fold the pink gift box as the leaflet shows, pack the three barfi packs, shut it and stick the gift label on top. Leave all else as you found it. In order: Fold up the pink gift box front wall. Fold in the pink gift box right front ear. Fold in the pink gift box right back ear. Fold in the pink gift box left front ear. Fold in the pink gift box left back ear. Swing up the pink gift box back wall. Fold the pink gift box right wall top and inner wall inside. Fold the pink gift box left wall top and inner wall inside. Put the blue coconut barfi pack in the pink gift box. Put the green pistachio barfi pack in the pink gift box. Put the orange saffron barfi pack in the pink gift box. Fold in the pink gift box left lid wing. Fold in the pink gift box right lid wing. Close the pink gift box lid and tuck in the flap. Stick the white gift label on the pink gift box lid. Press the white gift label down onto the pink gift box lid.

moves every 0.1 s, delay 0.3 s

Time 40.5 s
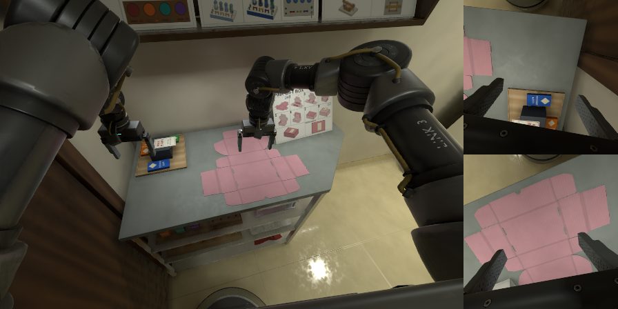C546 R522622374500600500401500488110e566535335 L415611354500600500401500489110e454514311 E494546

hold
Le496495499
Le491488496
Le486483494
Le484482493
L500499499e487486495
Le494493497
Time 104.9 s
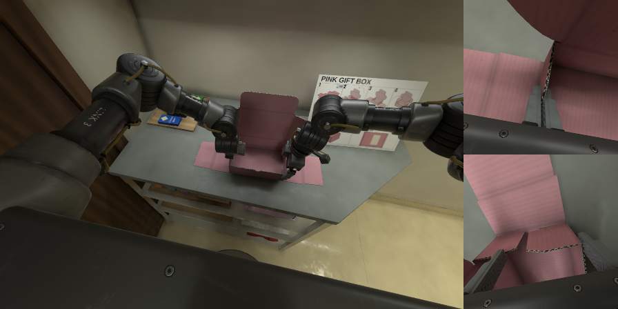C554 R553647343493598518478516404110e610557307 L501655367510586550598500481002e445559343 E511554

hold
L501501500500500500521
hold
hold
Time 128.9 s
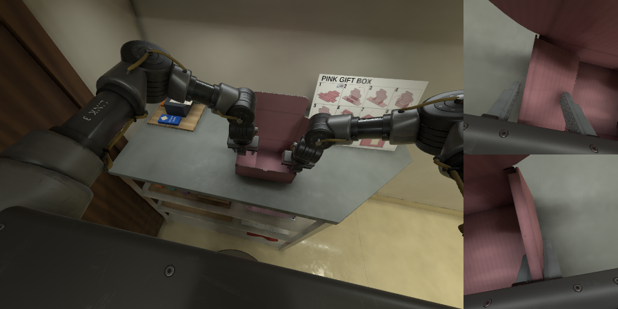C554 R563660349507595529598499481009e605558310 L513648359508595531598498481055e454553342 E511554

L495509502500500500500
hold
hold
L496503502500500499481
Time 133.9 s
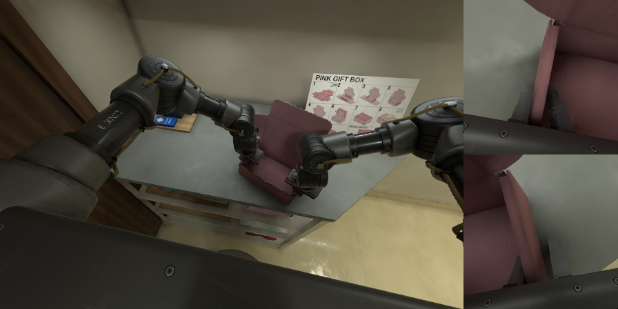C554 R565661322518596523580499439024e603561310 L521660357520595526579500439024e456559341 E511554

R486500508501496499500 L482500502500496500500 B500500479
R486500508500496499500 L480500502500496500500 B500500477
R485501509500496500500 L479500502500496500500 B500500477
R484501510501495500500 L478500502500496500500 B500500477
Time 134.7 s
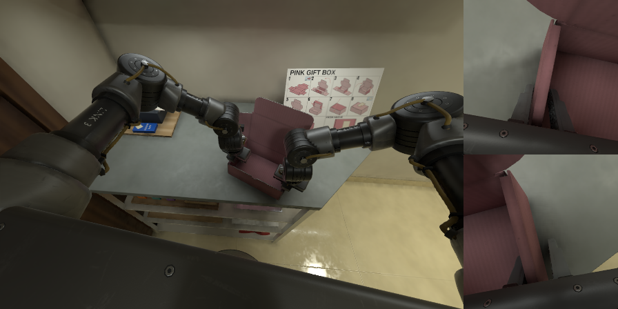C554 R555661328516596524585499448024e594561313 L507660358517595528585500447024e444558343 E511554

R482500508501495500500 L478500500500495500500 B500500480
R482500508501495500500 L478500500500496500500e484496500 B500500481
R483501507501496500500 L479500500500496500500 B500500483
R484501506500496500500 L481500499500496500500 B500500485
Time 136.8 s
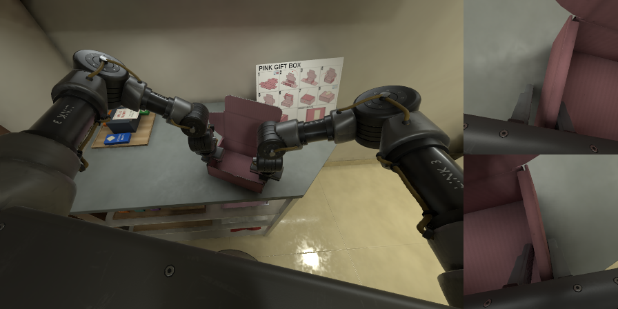C554 R533660337511596527593499464024e577561317 L481660358512595530593500464024e423556342 E511554

R495460487e488454502 L495460488
R495465487500500500516e486457500 L492465489500499500540
R498477490499500500500e493471499 L483475497499491497540
R502488492498500502500e504484498 L473483507499481495540
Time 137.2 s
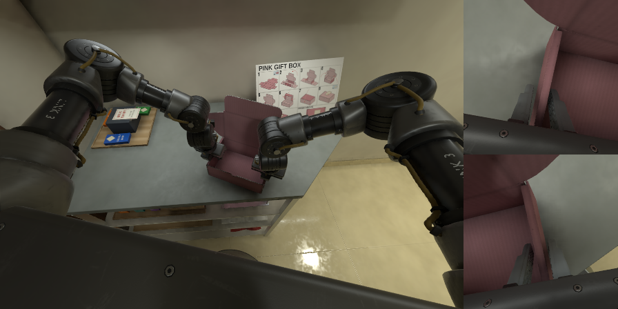C554 R534651335511595530593501463024e576552318 L482651356512595530593500463024e422550342 E511554

R505496493497500503500 L466489512498475493531
R505496493497500503500 L463490513498474493500
R505496490497500503500 L462490513498474493500
R506495488497500504500 L460492512498473494500
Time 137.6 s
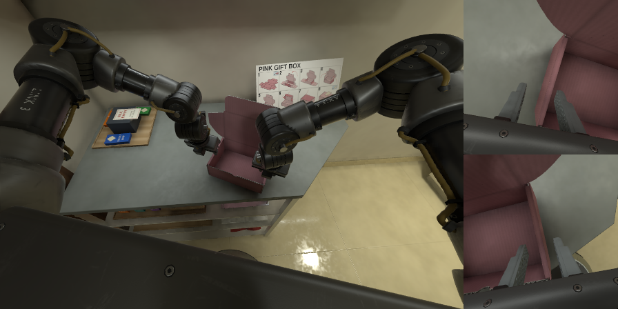C554 R533641331511595530593501463040e575540318 L475640355512594531597496475051e416542341 E511554

R506495488497499505500 L457495513498473496500e470496487
R507495489497499504500 L453497514499473499500e475496488
R507495490497499504500 L451499515499472500500e477496488
R506495489497500504500 L450501514499473500500
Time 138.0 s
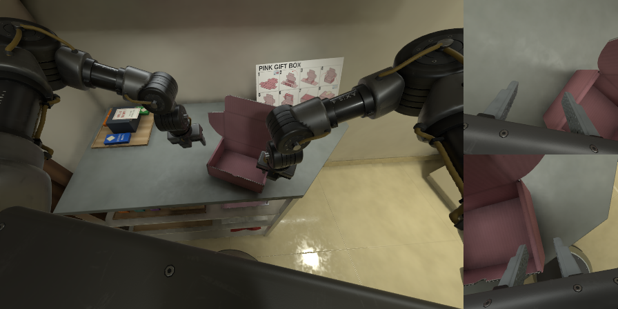C554 R536639327506596526593504463040e581538316 L460635360509594532598486512068e400540336 E511554

R506495489497500504500 L448501514499472500500
R506495489497500504500 L449500514499472500500
R506495489497499505500 L451501514499473500500
R507495489497499505500 L451501514499473500500e488500492
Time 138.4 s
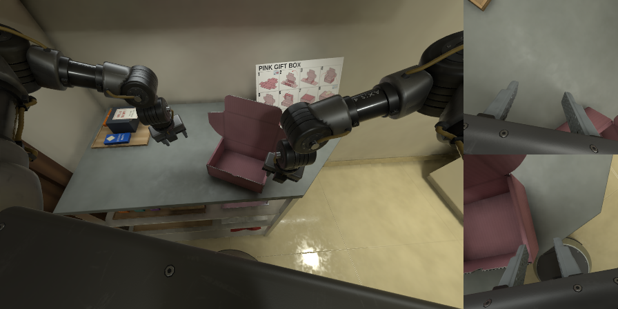C554 R538636323500598522593508464040e589537314 L440635365498595532587485548068e390539330 E511554

R508495489497500504500 L450501514498473501500
R507495490497500504500 L450500514499473500500
R506495489496499504500 L449501514499472500500
R506495489496499504500 L449501514499472500500
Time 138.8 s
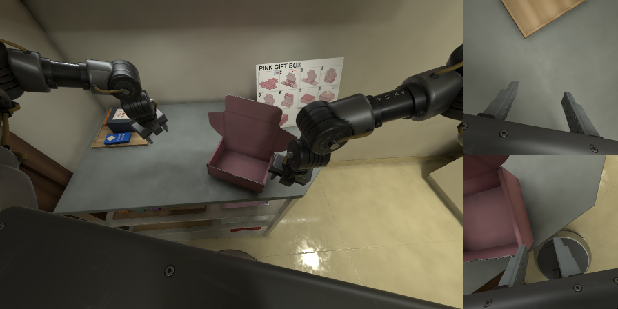C554 R541634318494598518593512464040e598536312 L420635371487595527562486577068e383540326 E511554

R506495489497499504500 L450501514499472500500
R507495489497500504500 L450501513499473501500
R507495489497500504500 L450502512499475501500e505503504
R506496490497500504500 L450504511499478500500
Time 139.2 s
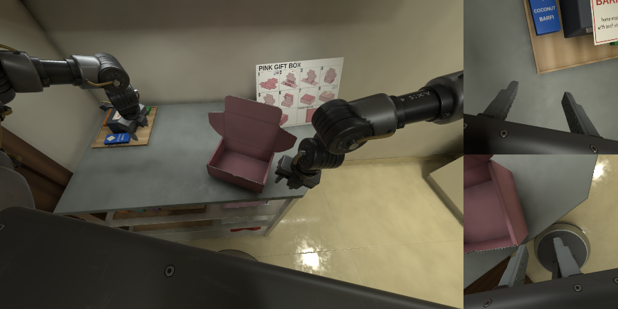C554 R543632314489598513592516464040e606536308 L400636377479596519528488595068e379541323 E511554

R505497492498500503500 L452507507500486500500
R503497493498500503500 L456510503
R501498496 L472508500
L489503500
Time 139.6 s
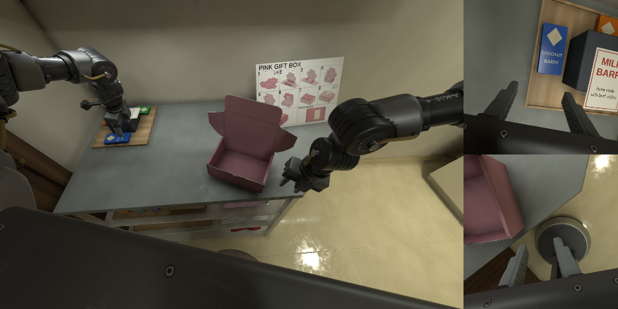C554 R546630310483598510591519464040e613536304 L379636381474596508493490599068e380543324 E511554

R501500500
hold
hold
hold
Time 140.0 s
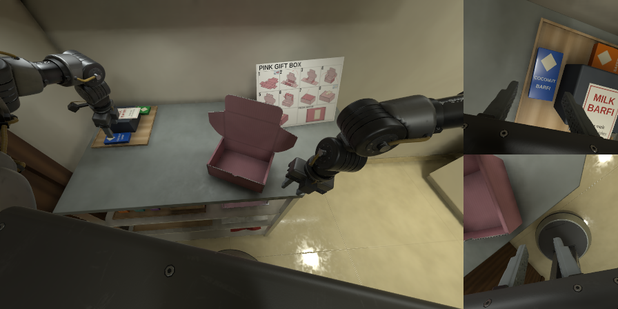C554 R547629308481598508591521463040e616536302 L367639382473596507488489599068e379546323 E511554

L496511502
L492521505500499500500
L491527506
L492526506
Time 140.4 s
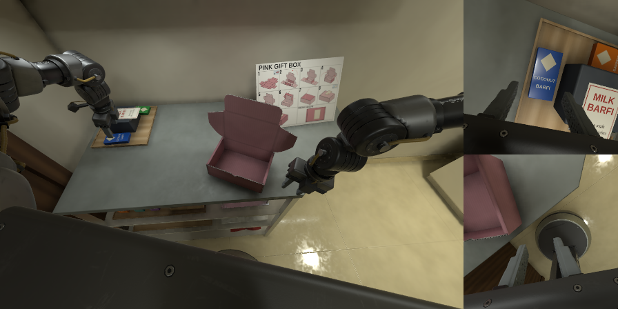C554 R547629308480598508591521463040e616536302 L367639382473596507488489599068e378546323 E511554

L493523504
L495518503
L497512502
L498508502
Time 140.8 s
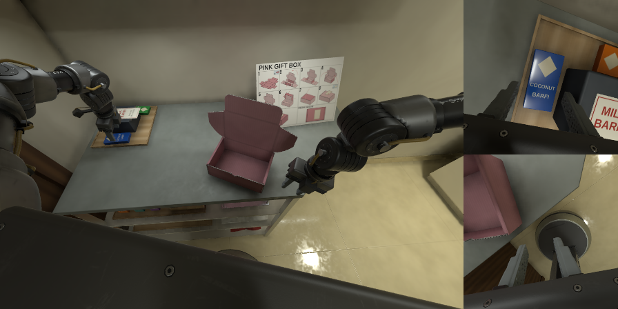C554 R547629308480598508591521463040e616536302 L364648384473596507487490599068e382552326 E511554

L498508502
L497508502
L497509502
L497511502
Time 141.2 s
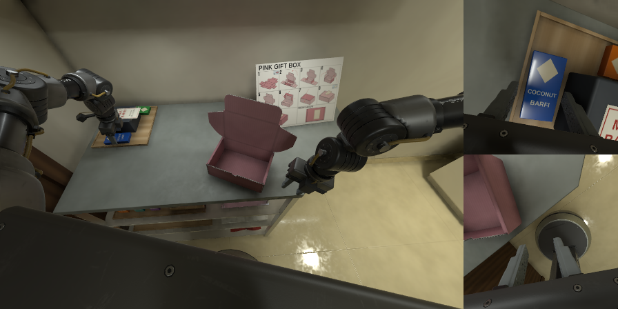C554 R547629309480598508591521463040e616536303 L362654385473596507488489599067e383557327 E511554

L497510502
hold
hold
hold
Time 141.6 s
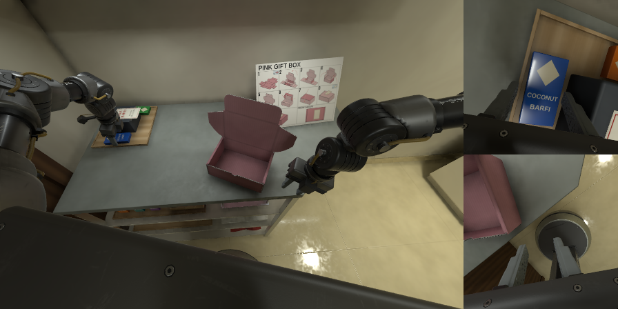C554 R547629309480598508591521463040e616536303 L361656386473596508488488599067e384559328 E511554

L499503504499500500460
L499503505499500500460
L499504505499500500460
hold
L499504505499499500500
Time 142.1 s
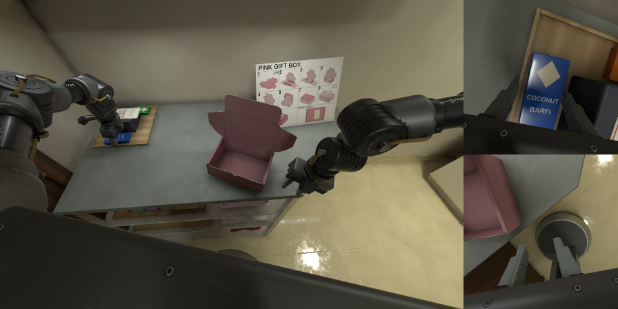C554 R547629309480598508591521463040e616536303 L361657385473596508488489599066e384560328 E511554

hold
L499503503499499500460
L500503502500500500490
L500503501500500500490
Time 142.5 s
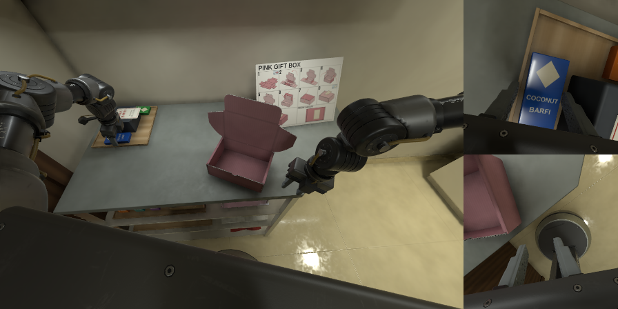C554 R547629309480598508591521463040e616536303 L361657386473596508488488599061e385560328 E511554

L500503501500500500490
hold
hold
hold
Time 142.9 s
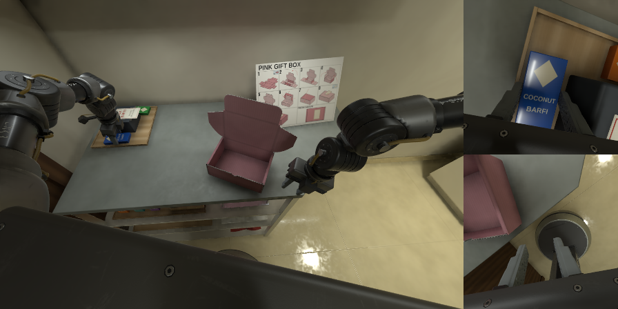C554 R547629309480598508591521463040e616536303 L361657386473596507488490599056e386560329 E511554

L503492499
L507481496
L515470489
L524466481
L533466477500503500500
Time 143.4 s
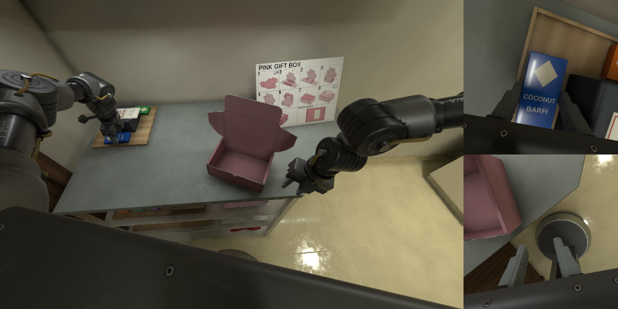C554 R547629308481598508591521463040e616536302 L362656386473596507488490599056e386560328 E511554

L540470477499508500500
L548480482499516501500
L553489487498523501500
L556495490498527501500
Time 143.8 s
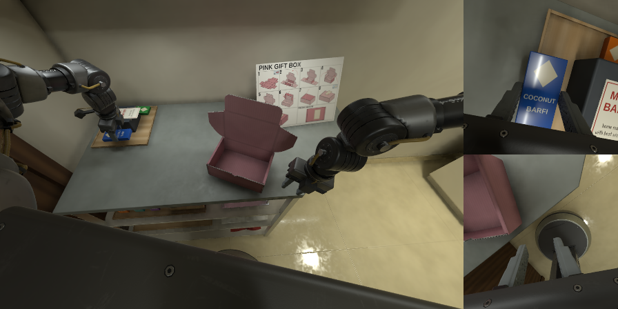C554 R547629309480598508591521463040e616536303 L372643379473596508490489599056e377549323 E511554

L558496490498528501500
L559496490499528501500
L558495490499528501500
L557496490499528501500e522493515
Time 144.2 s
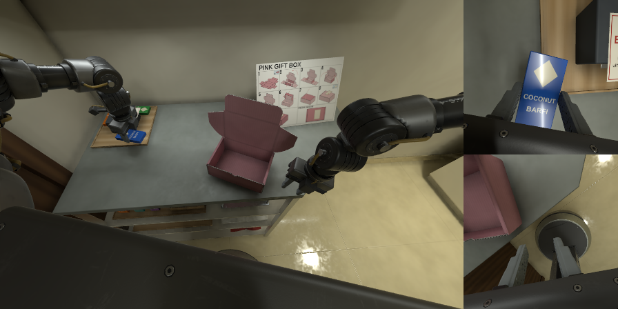C554 R547629308481598508591521463040e616536302 L393639373475596515522491597056e377545321 E511554

L558496490499528501500
L558496491499527501500
L558497490498528501500
L558497490499528501500
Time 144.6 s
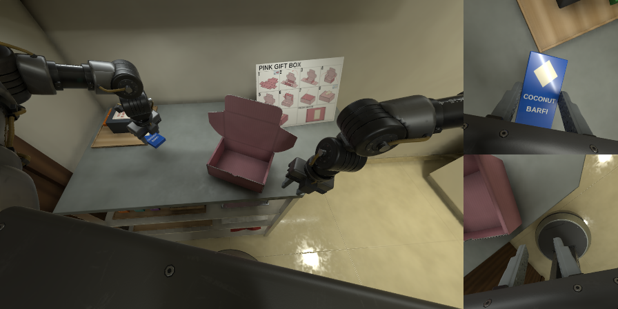C554 R547629308481598508591521463040e616536302 L417637370480595522558493581056e384543327 E511554

L557496490499527501500
L557496489499526501500e537494515
L558497486499525501500
L558498485499523501500
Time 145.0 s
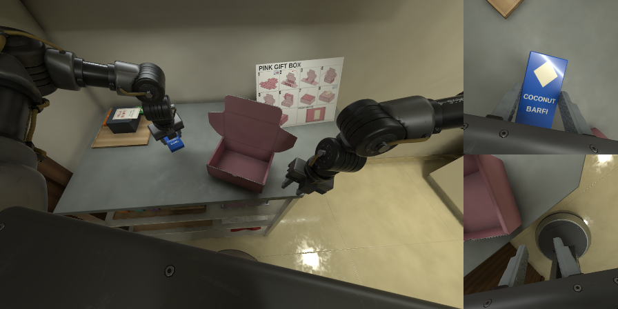C554 R547630308481598508591521463040e616536302 L440636366488596527584495554056e395542333 E511554

L559499483499521501500
L560499481499520501500
L560499480499520501500e550499508
L560499481499520501500e551498505
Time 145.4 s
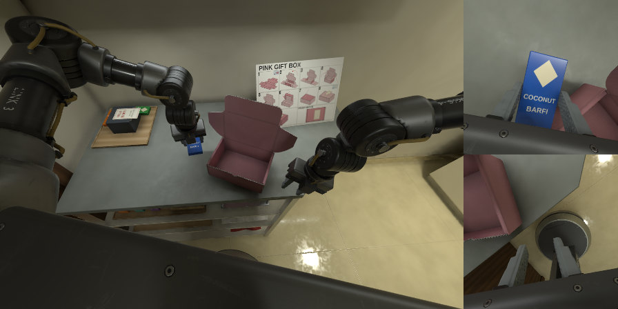C554 R547630308481598508591521463040e616536302 L464635361496596528597498522056e411541339 E511554

L559499481499520501500e550498502
L560499480499520500500e551499499
L559498481499520500500e548501497
L555499483500518500500e546503495
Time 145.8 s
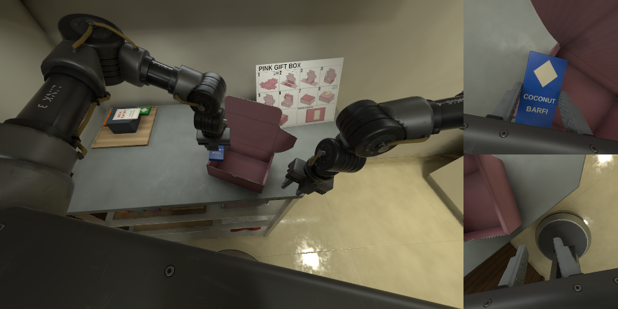C554 R547630308481598508591521463040e616536302 L488635353502596527600500494056e431541343 E511554

L547500484500516500500e539501494
L528500490500510500500e522500496
L511499496
hold
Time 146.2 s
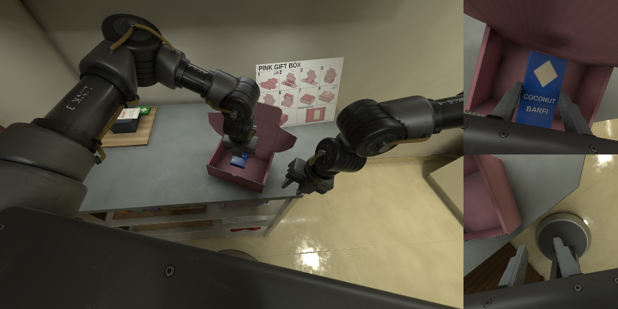C554 R547630308481598508591521463040e616536302 L511635346508597525595500468056e451541342 E511554

hold
hold
hold
L500514499
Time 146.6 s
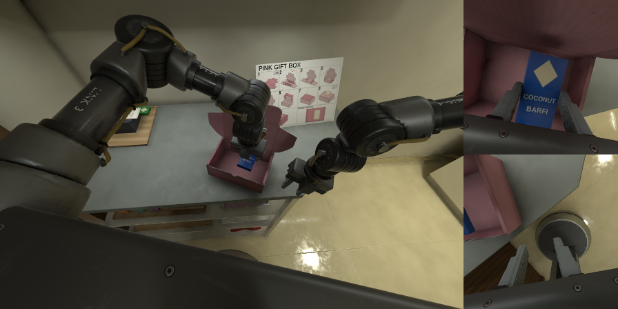C554 R547630308480598508591521463040e616536302 L516635345510597524593500463056e457541341 E511554

L499529498
L499541497
L499542497
L499538497
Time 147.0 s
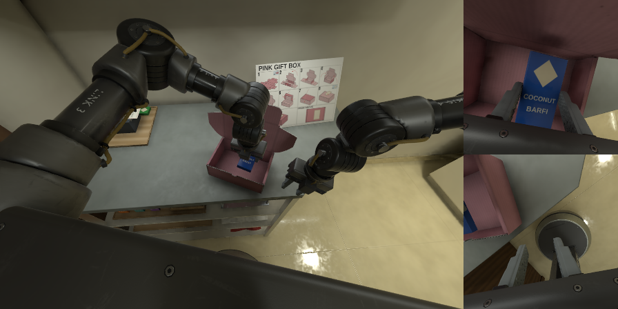C554 R547630308480598508591521463040e616536303 L515639345509597524593500463056e457542341 E511554

L500529497
L500519499
L500512499500500500511
L499506500
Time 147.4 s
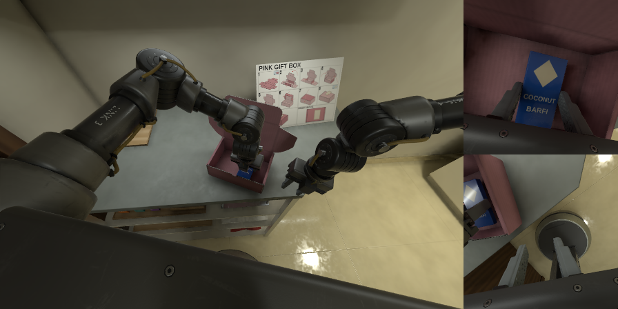C554 R547630308480598508591521463040e616536302 L515655343509597524593500463056e458555341 E511554

hold
hold
hold
hold
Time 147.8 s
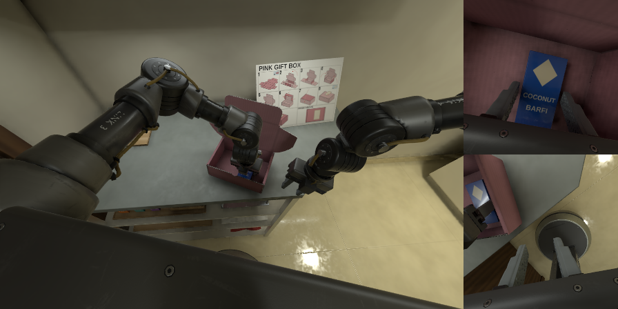C554 R547630308481598508591521463040e616536303 L515659343509597524593500463067e459560341 E511554

hold
hold
hold
L500499500
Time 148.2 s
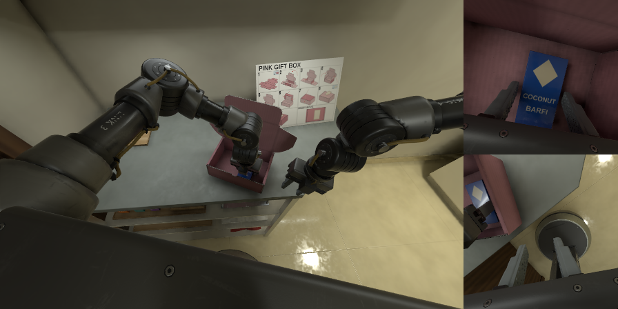C554 R547630308480598508591521463040e616536302 L515659343509597524593500463067e459560341 E511554

hold
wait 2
L499484500
L498468500500500499500
L493459498498499496500e480469506
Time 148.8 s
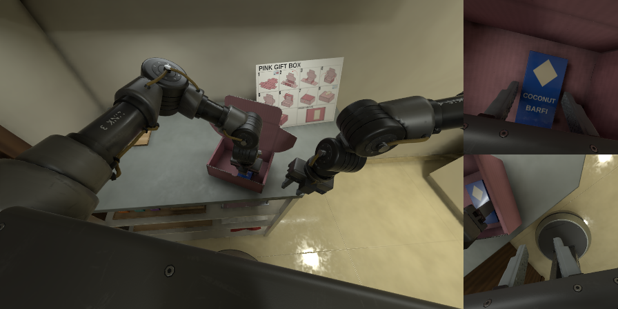C554 R547630308480598508591521463040e616536302 L515659343509597524593500463067e459560341 E511554

L485461493495497492500e465472508
L478465489493495489500
L471472486492494487500
L465481482490494487500
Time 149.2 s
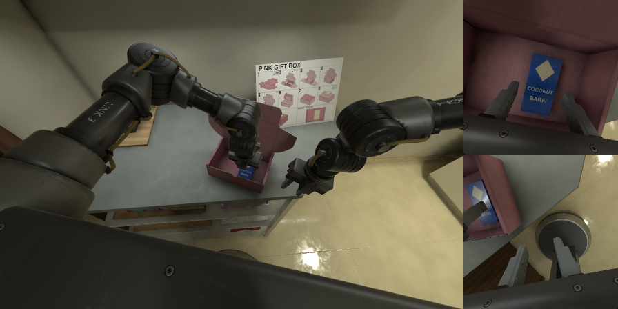C554 R547630308480598508591521463040e616537302 L513647343512597523593496464067e455553342 E511554

L460490477489494489500
L460497476489494492500
L465499479490495493500
L479500487
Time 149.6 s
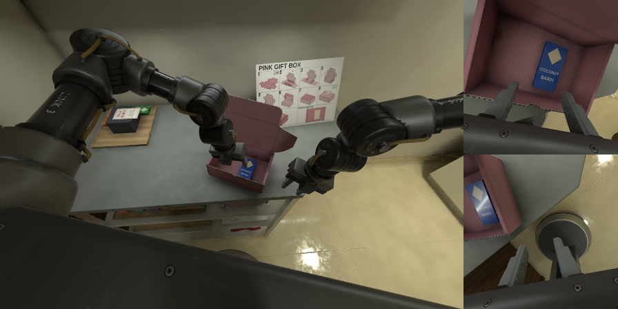C554 R547630308480598508591521463040e616536302 L501637336527595513593477473067e432546343 E511554

hold
L500500499
hold
hold
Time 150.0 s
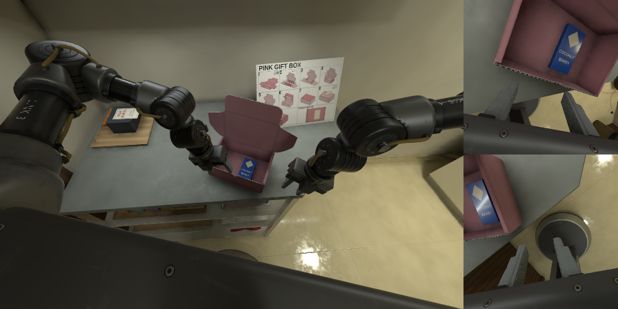C554 R547629308481598508591521463040e617536302 L490636329535594505592467481067e411550340 E511554

B500500499
B500500495
B500500488
B500500481
